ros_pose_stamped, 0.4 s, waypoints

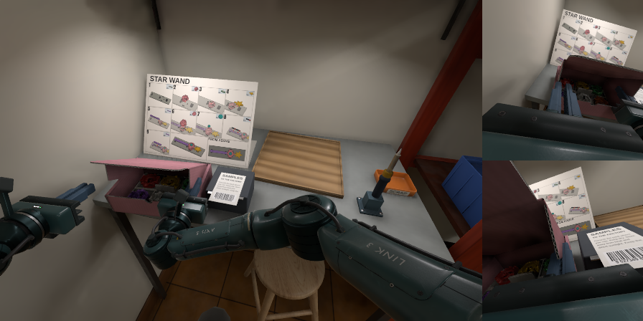R 570 69 902, 96 -27 -3, -27 -96 -4, 2. L 508 313 963, 94 -23 -26, -24 -97 0, 7. Base. Head -6 38. Camera 114 -9 1327, 78 -8 -61, -11 -99 0
right_pose: {position: {x: 0.5701, y: 0.0694, z: 0.9019}, orientation: {x: 0.710, y: -0.110, z: 0.691, w: 0.082}}
right_gripper: {position: 0.0021}
left_pose: {position: {x: 0.5080, y: 0.3132, z: 0.9635}, orientation: {x: 0.788, y: -0.094, z: 0.604, w: 0.072}}
left_gripper: {position: 0.0068}
base: {forward: 0.0000, left: 0.0000, turn_left: 0.000}
head: {pan: -0.106, tilt: 0.663}

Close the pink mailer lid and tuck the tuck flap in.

right_pose: {position: {x: 0.5703, y: 0.0685, z: 0.8978}, orientation: {x: 0.717, y: -0.112, z: 0.682, w: 0.085}}
right_gripper: {position: 0.0000}
left_pose: {position: {x: 0.5042, y: 0.2856, z: 1.0349}, orientation: {x: 0.857, y: -0.148, z: 0.486, w: 0.085}}
left_gripper: {position: 0.0000}
